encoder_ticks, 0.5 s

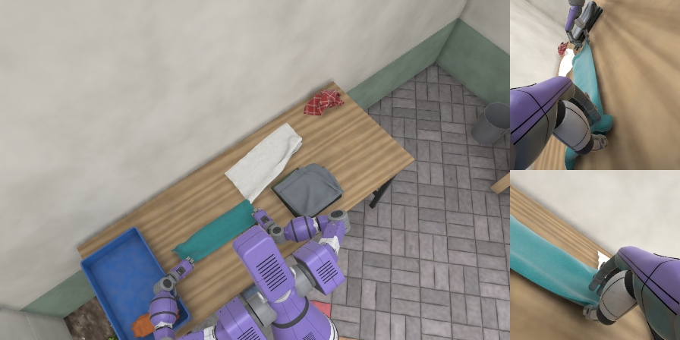R joints 57 55 -71 124 -14 -66 87, 478 -172 34, 37 0 -93, 93 -3 37, 24, tips 15 28 125, 21 66 125, 4 66 125, -13 67 122. L joints 66 68 -62 95 115 -41 -92, 485 259 37, 34 -8 -94, -8 99 -12, 24, tips 15 -27 125, 21 -66 125, 4 -66 125, -12 -67 122. Torso joints 425. Base. Camera -85 141 1983, 37 -22 -90, -59 -81 -5
2698,2678,1235,3454,1892,1297,3032,24,15,28,125,21,66,125,4,66,125,-13,67,122,2800,2821,1346,3128,3354,1579,1007,24,15,-27,125,21,-66,125,4,-66,125,-12,-67,122,425,0,0,2048

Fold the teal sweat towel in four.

2755,2733,1260,3589,2001,1212,2980,37,15,21,124,21,73,125,4,73,125,-13,73,122,2828,2918,1358,3265,3307,1619,1196,37,15,-21,125,21,-73,125,4,-73,125,-12,-73,122,425,0,0,2048
